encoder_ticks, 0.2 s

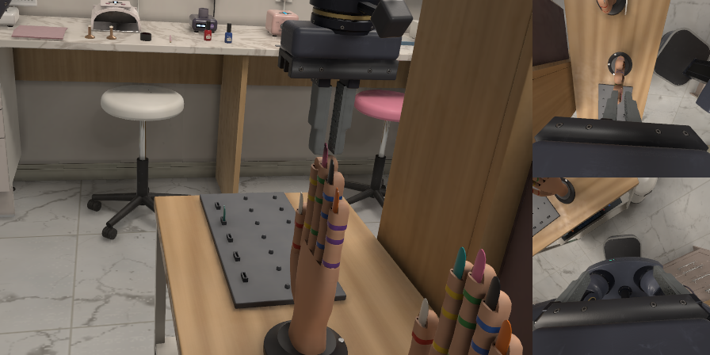R joints -39 15 22 77 -16 106 59, 287 -2 444, 0 0 -100, 0 -100 0, 110. L joints 0 28 4 71 -22 82 -58, 530 265 274, 0 -1 -100, -91 -42 0, 11. Torso joints 507. Camera 552 -333 493, -12 90 -41, 98 18 9
1609,2224,2301,2929,1867,3250,2720,110,2044,2369,2089,2856,1801,2985,1385,11,507

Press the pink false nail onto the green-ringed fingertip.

1609,2224,2301,2930,1867,3249,2720,110,2044,2370,2089,2856,1802,2985,1384,11,507
